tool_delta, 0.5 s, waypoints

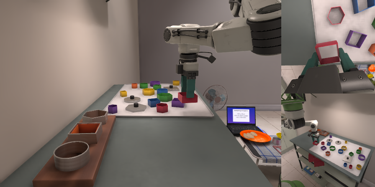R 183 196 772, 0 100 0, -8 0 100, 61. Base. Camera 289, -1 25 97, 100 3 0

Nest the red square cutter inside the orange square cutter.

R662410478500499504494 B500500500
